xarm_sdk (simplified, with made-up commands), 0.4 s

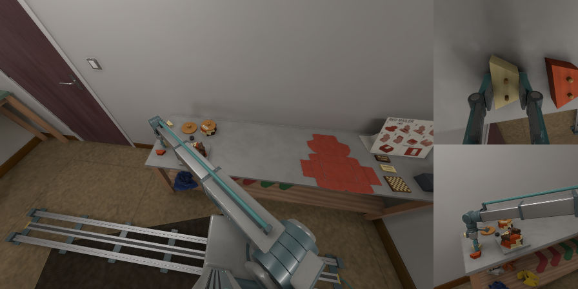R 636 655 20, 0 0 -100, -98 21 0, 32. Base. Camera 29 180 899, 60 8 -80, 14 -99 0
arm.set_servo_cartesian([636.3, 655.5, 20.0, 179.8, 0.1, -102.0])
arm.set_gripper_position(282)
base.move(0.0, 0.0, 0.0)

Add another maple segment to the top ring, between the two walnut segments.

arm.set_servo_cartesian([641.4, 598.2, 74.6, 179.8, 0.1, -82.1])
arm.set_gripper_position(1)
